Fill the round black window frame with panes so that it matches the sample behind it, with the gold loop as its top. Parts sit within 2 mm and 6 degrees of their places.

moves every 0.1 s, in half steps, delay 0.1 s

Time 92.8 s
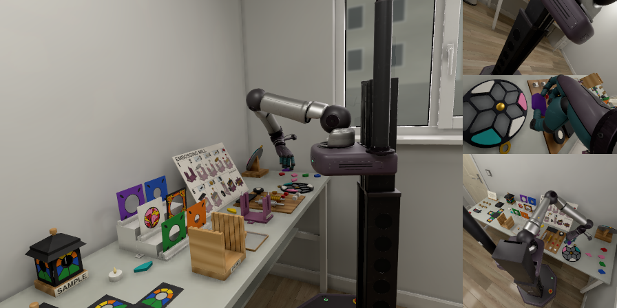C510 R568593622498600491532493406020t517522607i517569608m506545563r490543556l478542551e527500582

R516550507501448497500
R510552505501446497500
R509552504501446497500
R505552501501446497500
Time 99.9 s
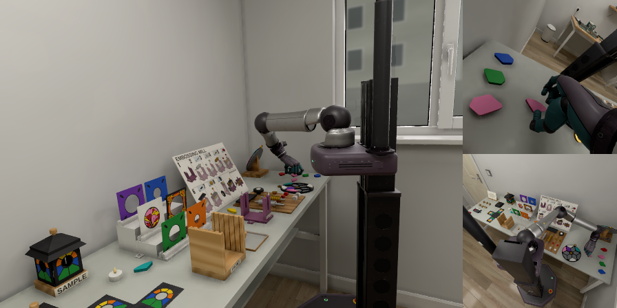C510 R585613669508599511579500439022t517521606i517573607m507544574r490540566l479539560e537527600

R501538490
R502538492
R501528495
R502518496
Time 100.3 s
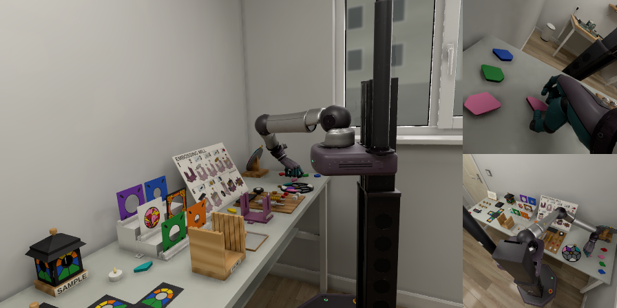C510 R585617668509599511579500438022t517521606i517573607m507544574r490540566l479539560e538529600

R502510499
hold
hold
Rt500505500i500495500
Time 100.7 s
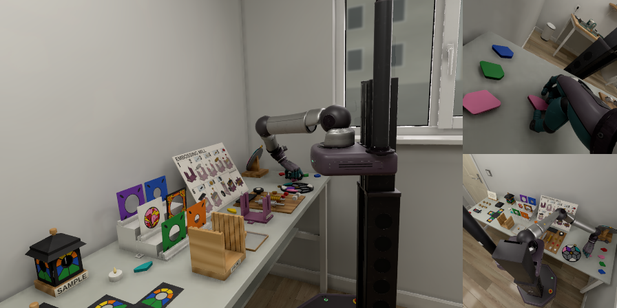C510 R585620668509599511579500438022t517521606i517573607m507544574r490540566l479539560e538531600

hold
Ri500495500
Ri500495500
Rt500501500i500495500
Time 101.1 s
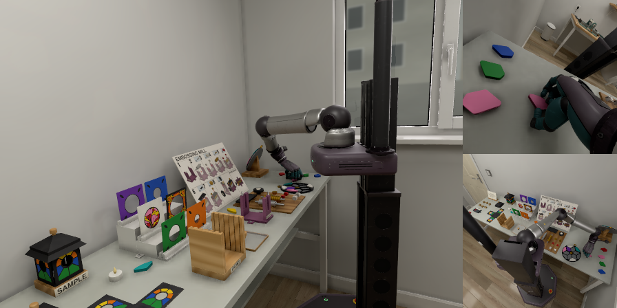C510 R585620668509599511579500438015t517525606i517568608m507544574r490540566l479539560e538531600

Rt500502500i500498500
Rt500500499i500499499
Rt500503499i500497498m500500497r500501498l500500498
Rt500504499i501495498r500500497l501500497
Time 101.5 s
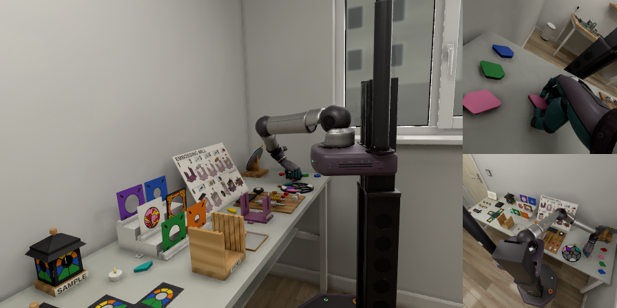C510 R585620668509599511579500438014t517526606i517566608m507544574r490540566l479539560e538531600

Rm500500497r500500497
Rt500505498i501493498m500500497r500500497l501501497
Rm500500497r500500497
Rm500500497r500500497l500500498
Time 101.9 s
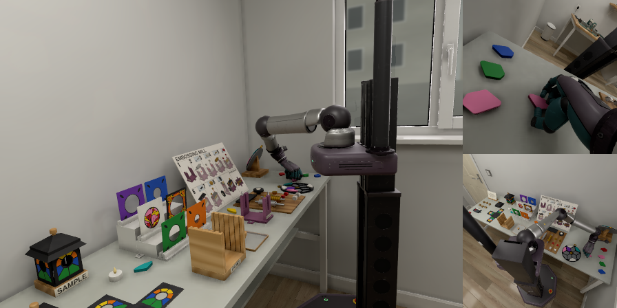C510 R585620668508599511579500438013t517526607i517566608m507544570r490540562l479539556e538531600

Rm500500497r500500497l500500498
hold
R501498497m500500497r500501497l500501498
R501486497
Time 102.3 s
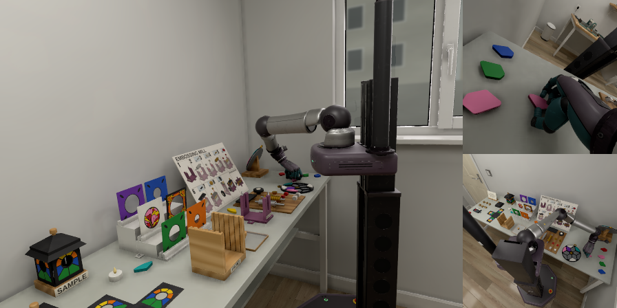C510 R585620668509599511579500438013t517526607i517566608m507544566r490540559l479540553e538531600

R502474499
R502462499500490500500m500501498r500501499l500501499
R502458496498478501500
R503458493497464502500
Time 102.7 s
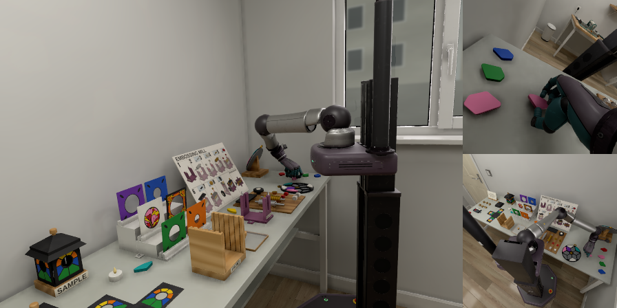C510 R585617668508599511580500440014t517527607i517566608m507545563r490541557l478541552e537529600

R505456492497456502500r499501499
R504458491495452503500
R504458488495450503500
R506464482495450503500
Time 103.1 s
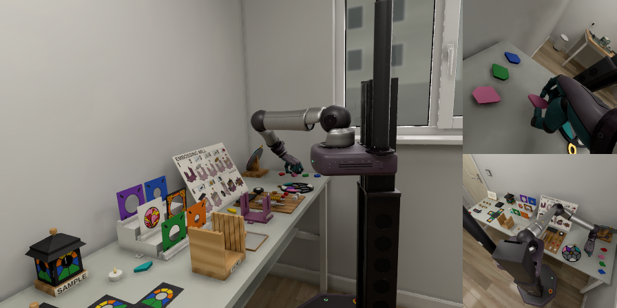C510 R585610668504599510591500459014t517527607i517566608m507545563r490542556l478542551e533524595

R506468475495450503500
R509478469497450502500
R510486463496450500500
R511494460496448500500
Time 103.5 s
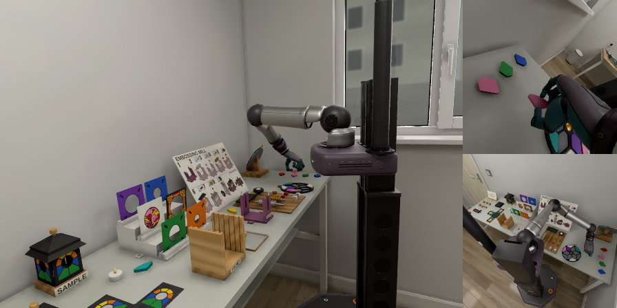C510 R586606664500600508599502485014t517527607i517566608m507545563r490542556l478542551e528517589

R510498459494448501500
R510498459494450501500
R508498460495450499500
R508498460495450499500
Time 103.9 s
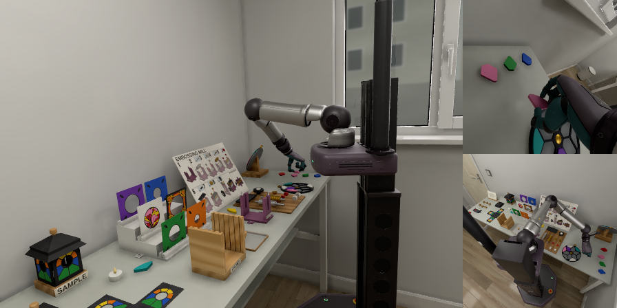C510 R587606658497600505599502512014t517527607i517566608m507545563r490542556l478542551e525510583

R507498458495450499500
R507498458495450499500
R510498459495450499500e514442492
R510500459495450499500e522438501
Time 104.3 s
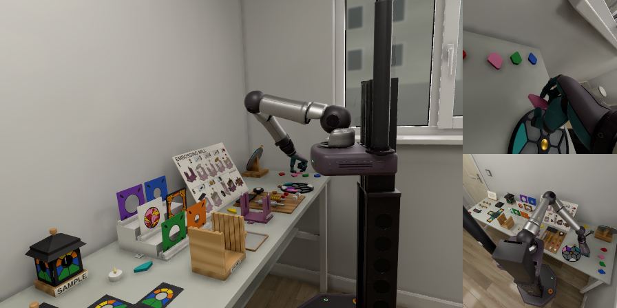C510 R588606652497600501593502537014t517527607i517566608m507545563r490542556l478542551e526501580

R511500460495450499500e532432511
R509508462496450498500e546430526
R508514467496450498500
R507524473495450496500
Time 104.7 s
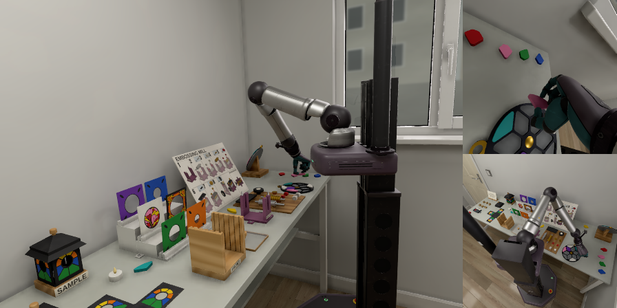C510 R589606646498600498580503560014t517527607i517566608m507545563r490542556l478542551e530491581

R502530480496450498500
R502536487496452498500
R500534493496458498500
R500526496497470499500
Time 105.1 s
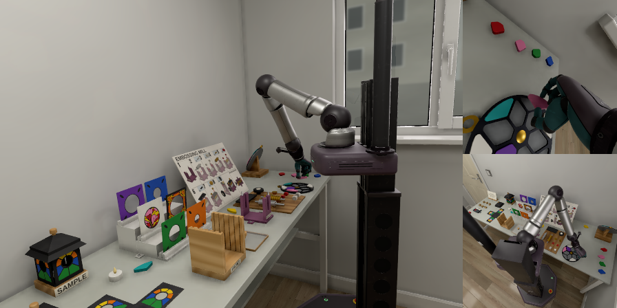C510 R590610643501600495564503577014t517527607i517566608m507545563r490542556l478542551e540484589

hold
hold
hold
hold
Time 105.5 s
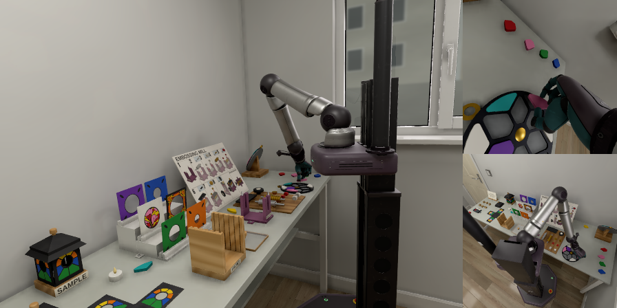C510 R590614643502600494553504585014t517527607i517566608m507545563r490542556l478542551e545483594

hold
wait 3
R504506500
R505514501501500502500
R505520501
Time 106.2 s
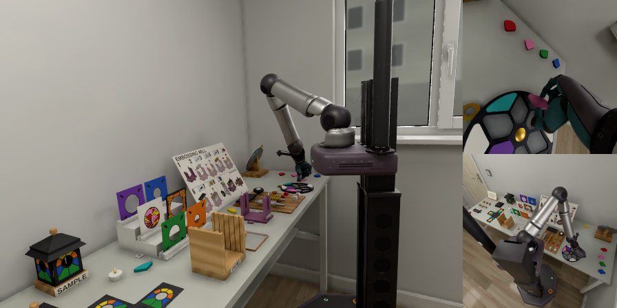C510 R590614643502600494553504585014t517527607i517566608m507545563r490542556l478542551e546483595

R503520501
R498514501
R497508502
R494504506501500502500
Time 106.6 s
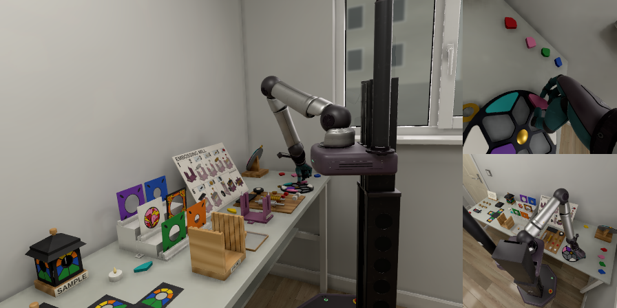C510 R590617643501600495553504585014t517527607i517566608m507545563r490542556l478542551e546485597

R494502506503500505500
R498504504509500511500
R500506500515500517500
R503508498518500522500
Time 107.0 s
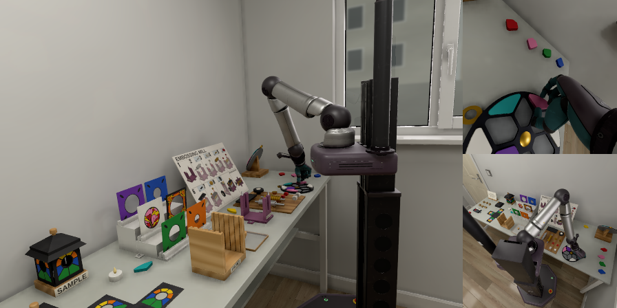C510 R589618644498600497553504585014t517527607i517566608m507545563r490542556l478542551e548485598

R505508497521500522500
R503504498516500518500
Rt500504498i501495498
R502500499t500501499i500498499
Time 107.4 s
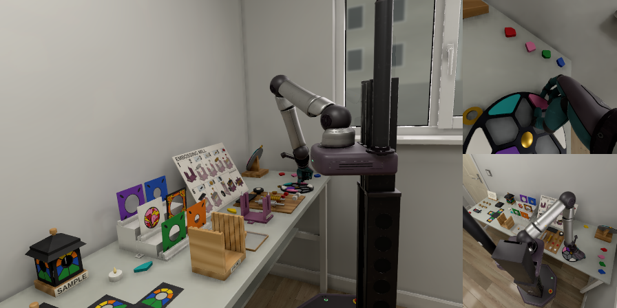C510 R589619644488599506553501585014t517526607i517566608m507545563r490542556l478542551e558484605

Rt500499500i500501500
Rt500497500i500504500
Rt499494501i499506500
Rt499495500i499507500m500499505r500500503l500499501
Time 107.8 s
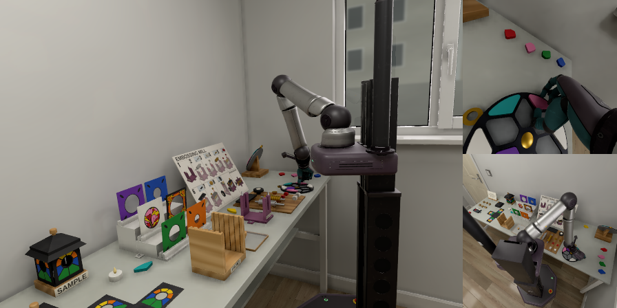C510 R589619645487599507553501585017t517524607i517568608m507545563r490542556l478542551e560484606

Rt500497499m500499506r500499504l501498505
Ri500502499m500500506r500500505l500499504
Rm500500506r500500504l500499503
Rm500500505r500500503l500500502
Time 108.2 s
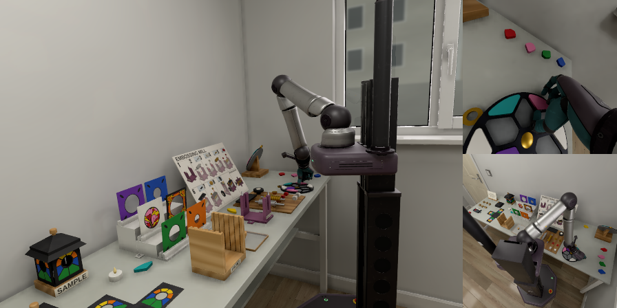C510 R589619644487599507553501585023t517520606i516573608m507544569r490542561l478540555e560484606

hold
Rr500500502l501500502
Rm500500501r500500502
Rl500500502
Rr500499501l500500501
R501494497r500499501
R502474499l501499501
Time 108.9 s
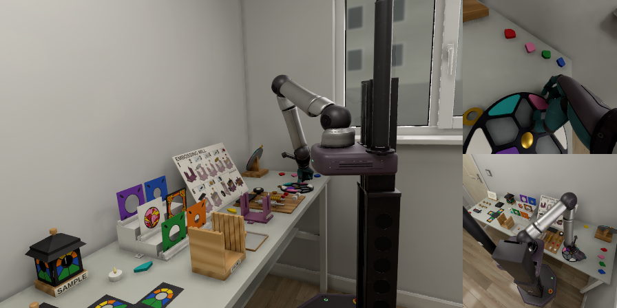C510 R589619644487599507553501585023t517520606i517573607m507544574r490541565l478540559e560484606

R499454498499500498500r500499501
R479454496491500496500
R454468493480500494500
R433486490470498490500
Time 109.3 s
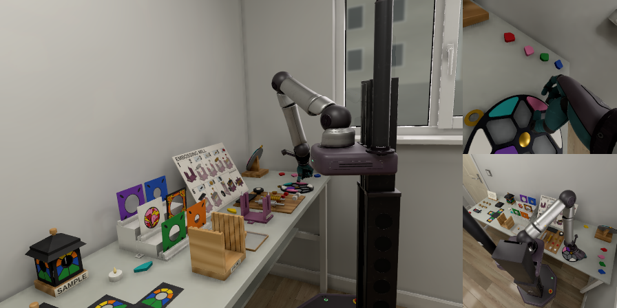C510 R589614644487599506553501585023t517520606i517573607m507544574r490540566l479539560e560479603

R423496489468498489500
R440508490474498492500
R465520493
R486524497
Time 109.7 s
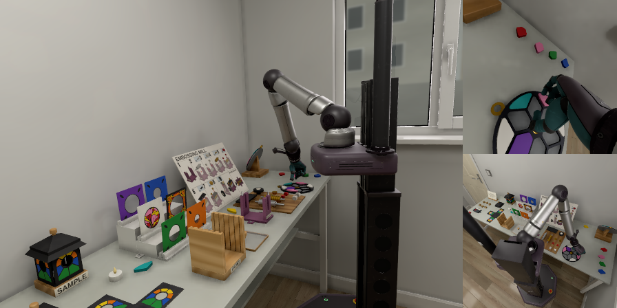C510 R578613642492599491553512584023t517520606i517573607m507544574r490540566l479539560e548479593

R499522498
R503514498
R509508499
R512502500
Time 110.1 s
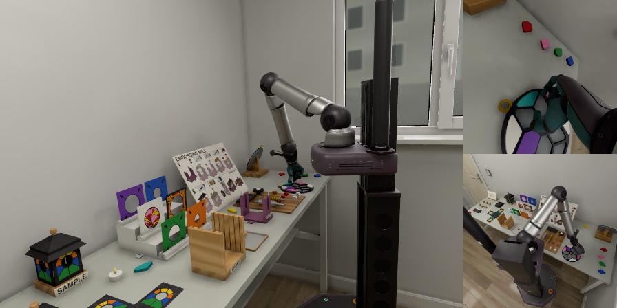C510 R577616642493599488553514584023t517520606i517573607m507544574r490540566l479539560e545482593

R513500499
R513500499
R512500497
hold
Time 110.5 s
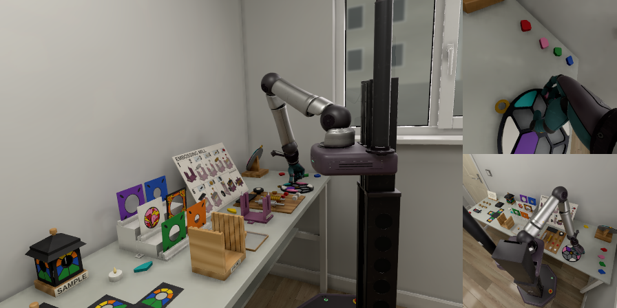C510 R578617642493599488553514584023t517520606i517573607m507544574r490540566l479539560e547482595

R506498499
R504490500
R503482498
R503470498
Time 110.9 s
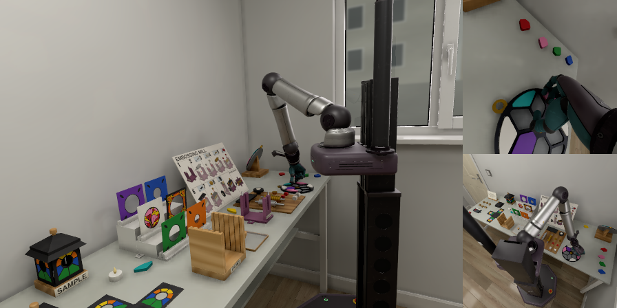C510 R579617642493599488553514584023t517520606i517573607m507544574r490540566l479539560e548482596

R501464497
R502470499
hold
hold
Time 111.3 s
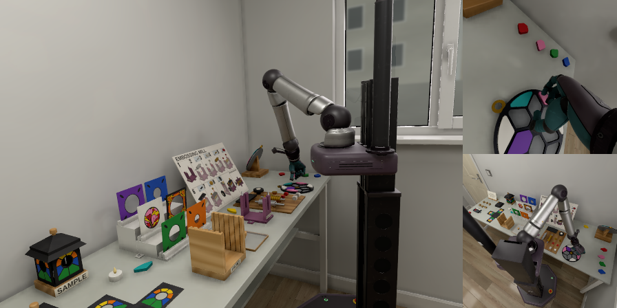C510 R579612642493599488553514584023t517520606i517573607m507544574r490540566l479539560e548478593

hold
hold
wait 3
R496476493507512500500t499497500i499503500
R488454488514524501500
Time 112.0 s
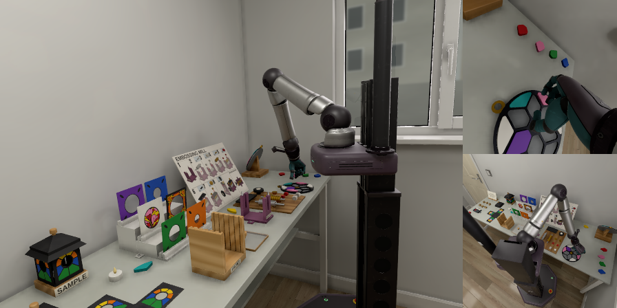C510 R579611642493599488553514584023t517520606i517573607m507544574r490540566l479539560e548477593

R464436475518534503500
R440432464520542506500i500501500
R418442454520544509500
R404458446519546512500
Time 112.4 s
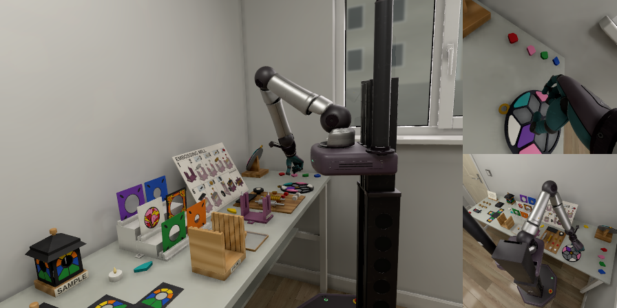C510 R574603639490599498566508574027t516518606i516576607m507544574r490540566l479539560e538476579

R396474444516544514500
R392484442515544517500
R391492440510544520500
R392496439508544521500
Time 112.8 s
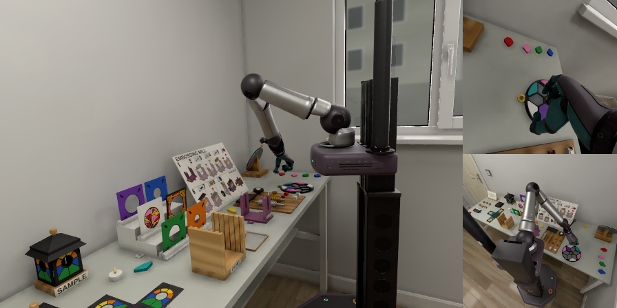C510 R558598631484598510582507557028t516518606i516577607m507544574r490540566l479539560e521485551

R393500436503544524500
R397500434501542525500
R400500432498542527500
R403500430494540529500
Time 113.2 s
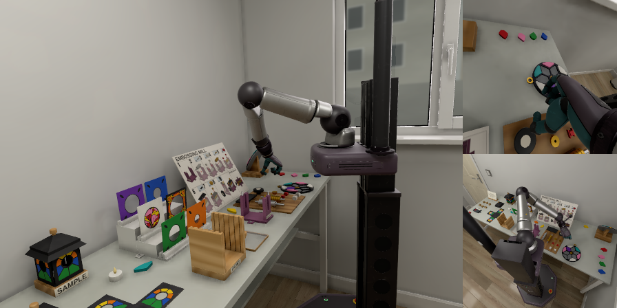C510 R543598623476596517590515540028t516518606i516577607m507544574r490540566l479539560e517494530

R404502427490540530500
R405500425484540528500
R405500422480540524500
R410500422475538520500
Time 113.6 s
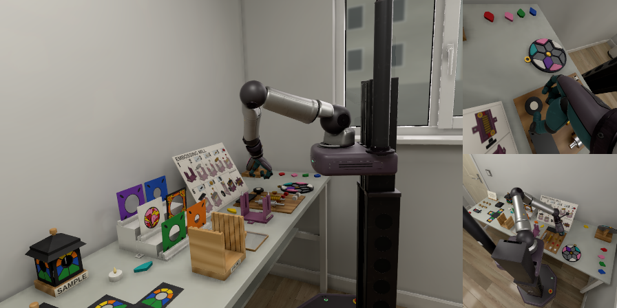C510 R526598611465592519593532516028t516518606i516577607m507544574r490540566l479539560e519494521

R412500418471538518500
R414500417469538514500
R415498414465538508500
R418498412463538501500
